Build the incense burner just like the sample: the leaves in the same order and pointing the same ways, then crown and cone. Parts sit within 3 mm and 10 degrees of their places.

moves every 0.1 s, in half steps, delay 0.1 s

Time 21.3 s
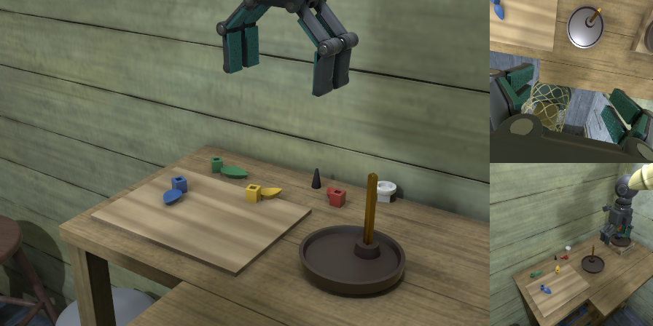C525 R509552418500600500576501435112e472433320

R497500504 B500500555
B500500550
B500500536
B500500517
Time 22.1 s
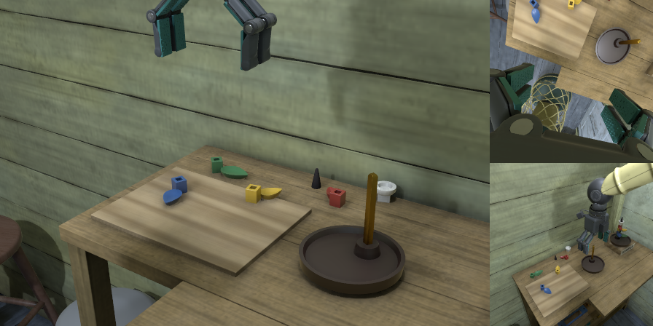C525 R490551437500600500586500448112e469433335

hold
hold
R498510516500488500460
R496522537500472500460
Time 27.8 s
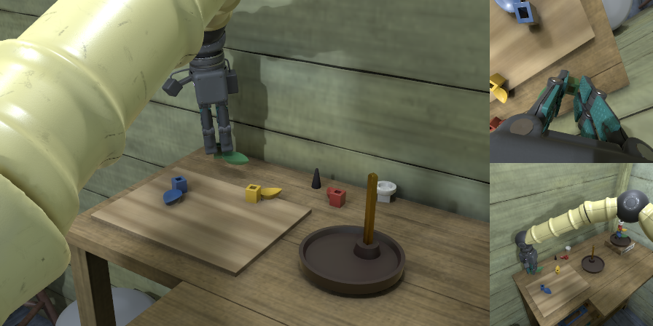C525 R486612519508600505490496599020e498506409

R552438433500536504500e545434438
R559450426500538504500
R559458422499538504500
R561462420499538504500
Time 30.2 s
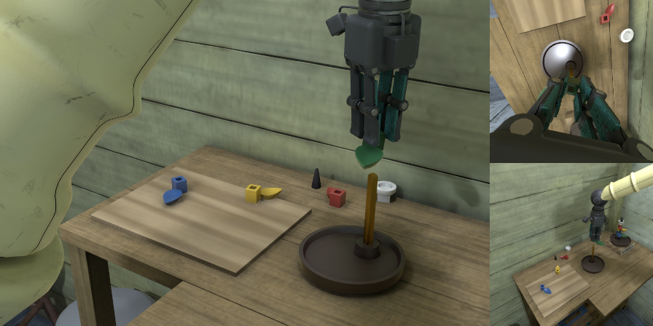C525 R543578444500600500590500543020e524460340

R501538496
R500530498500498500500
R498518498
R498512500
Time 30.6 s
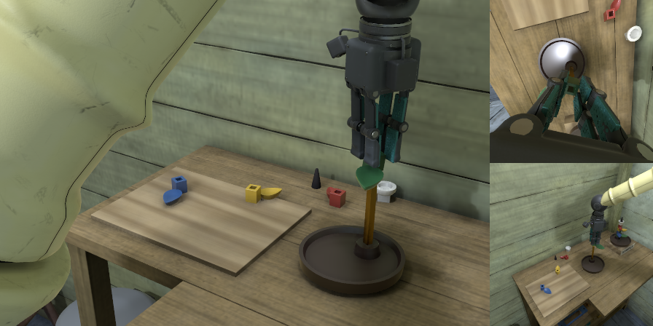C525 R543585443500600500590500544020e526463342

R500510500
R500514500
R498524500
R498538502
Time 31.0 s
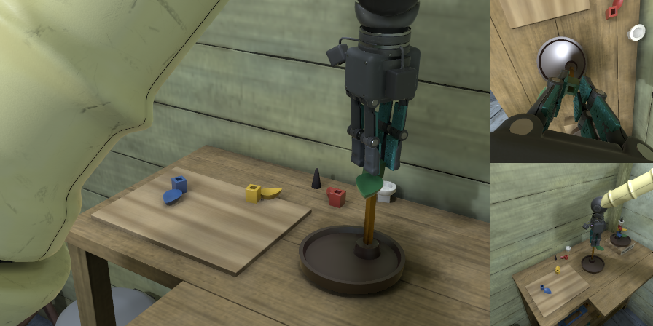C525 R543588443500600500590500544020e527464343

R498552502
R498566502
R498576500
R500572500
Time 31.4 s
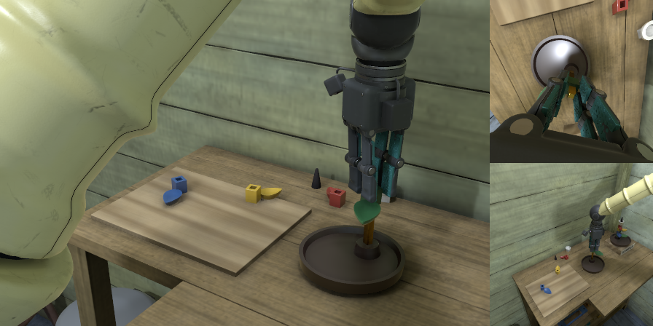C525 R543600443501600499590500544020e528468349

R498562500e517530522
R498554500
R500538502
R500524502
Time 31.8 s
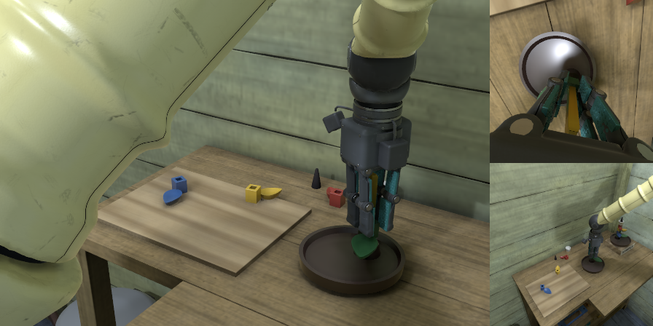C525 R543613443500600500590500544020e530474354

R498510500
hold
hold
R500500500500500500500
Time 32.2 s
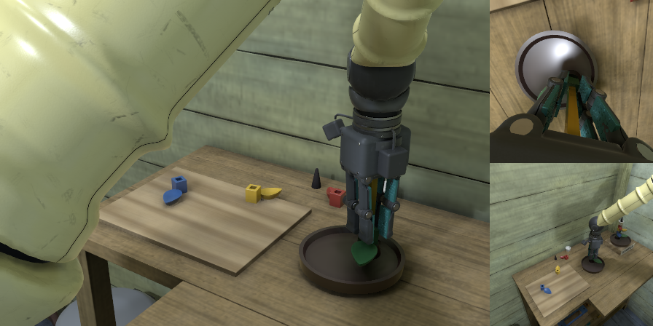C525 R543615443501600500590500544020e531475356

hold
hold
hold
R500500500500500500500
hold
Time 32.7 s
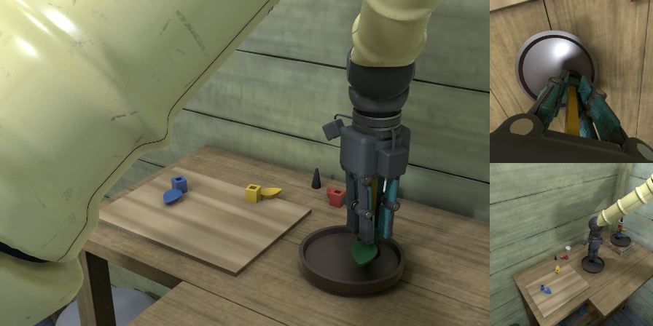C525 R543615443501600499590500544020e530475356

hold
hold
R500500500500500500532
hold
hold
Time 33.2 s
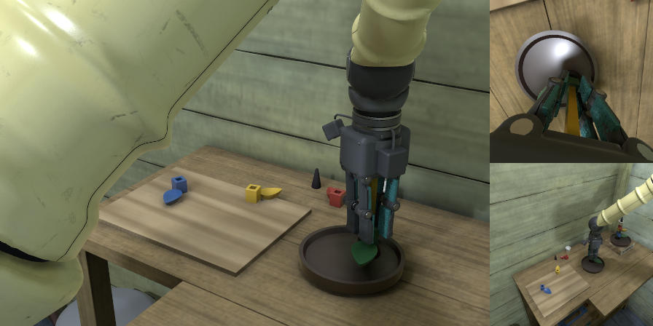C525 R543615443501600499590500544025e530475356

hold
hold
hold
R498480500502500502500
R498456500
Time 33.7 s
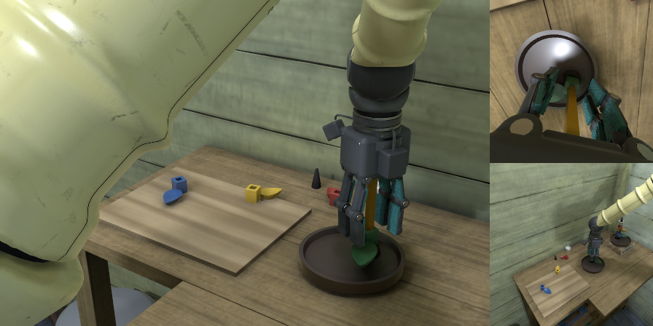C525 R543615443501600499590500544052e530475356

R498426500
R498404502
R493394505
R483400510e482466466
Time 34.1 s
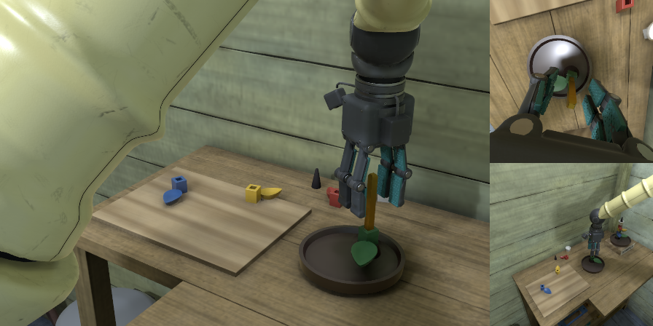C525 R543600443500600500590500544052e528468349

R455428530
R430462551498498500500
R413494563
R409510564
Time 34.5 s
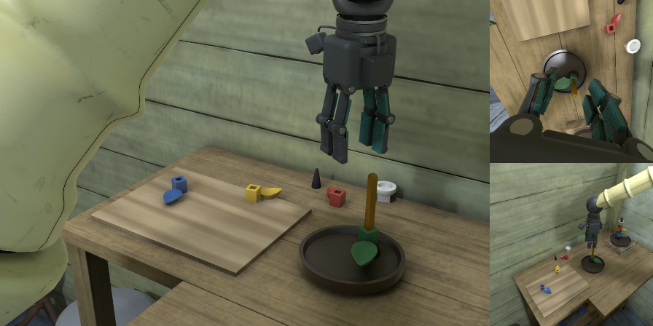C525 R534584449500600500590500545052e522462348

R409520562
R413526559502498502500e464514565
R413530561e465518563
R415532559e460520565
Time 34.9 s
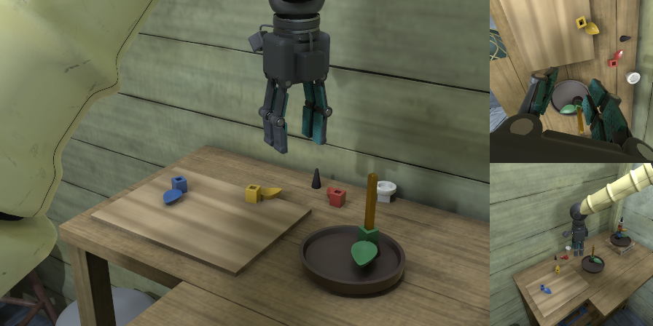C525 R515588463500600500589500545052e512463363

R415534559e454522566
R413534559e454526566
R415534559500498500500e453528564
R417534559
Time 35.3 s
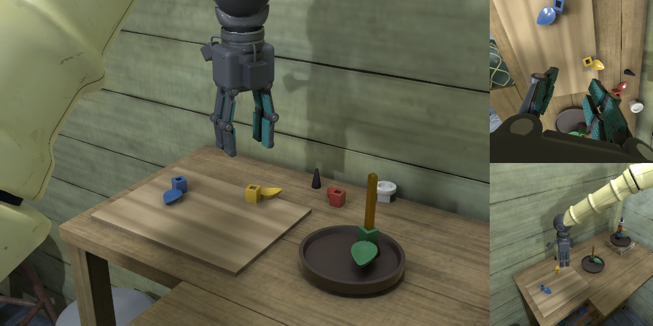C525 R497595476500600500589500546052e502468378

R417536559
R416538557
R423548550502498500500
R439554542
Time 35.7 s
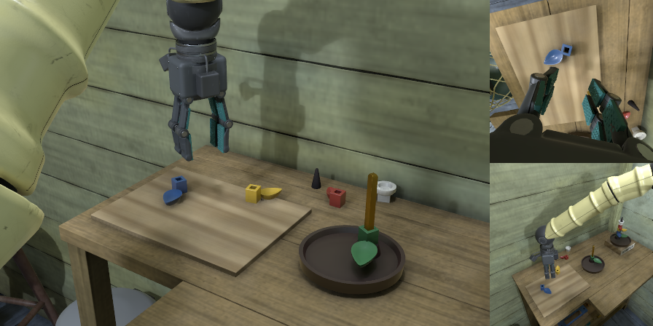C525 R478603490500600499589500546052e491476393

R463550527
R483538512
R496520502
hold
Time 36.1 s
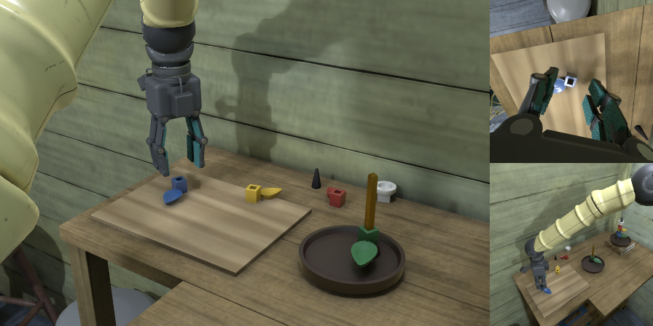C525 R469613496500600500588500547052e484483401

hold
hold
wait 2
R502498500
hold
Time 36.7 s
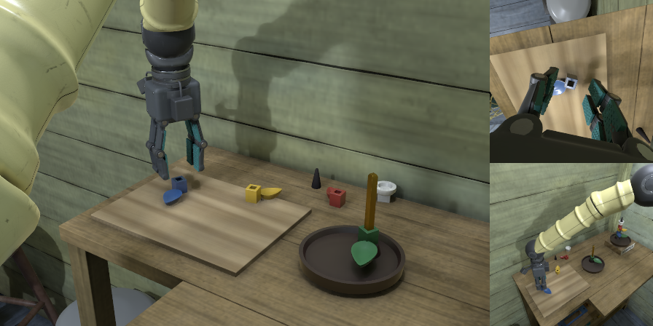C525 R469614496500600500588500547052e484483402

hold
hold
R500514498500498500500
R500528498500496500500
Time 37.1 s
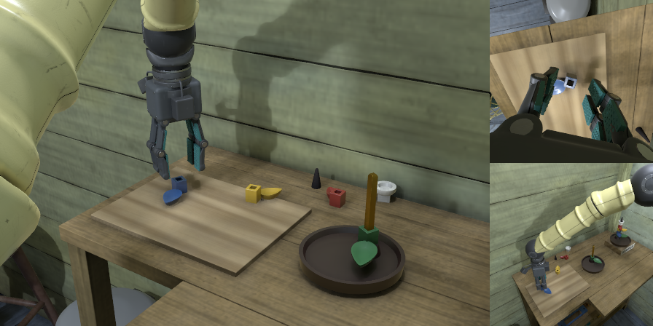C525 R470614496500600500588500547052e485483401

R500532498
R500524500
R498512498
hold
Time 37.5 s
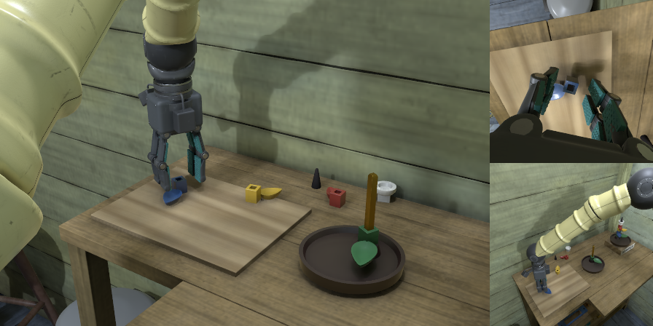C525 R470620496500600500587500549052e485486404

R500500500
hold
R500500500500500500460
hold
